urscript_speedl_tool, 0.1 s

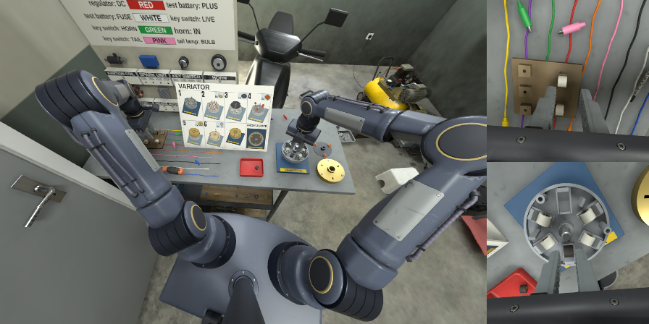R 223 557 411, 0 100 0, 83 0 -56, 17. L -433 584 511, 1 100 0, 2 0 -100, 28. Base. Head 17 59. Camera 676, 0 85 52, 100 0 0

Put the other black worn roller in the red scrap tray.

speedl(in_tool([0.000, 0.000, 0.000, 0.00, 0.00, 0.00]), a=5) # right
rq_move(215) # right
speedl(in_tool([0.000, 0.000, 0.000, 0.00, 0.00, 0.00]), a=5) # left
rq_move(189) # left
set_base([0.000, 0.000, 0.00])
set_head([0.00, 0.00])
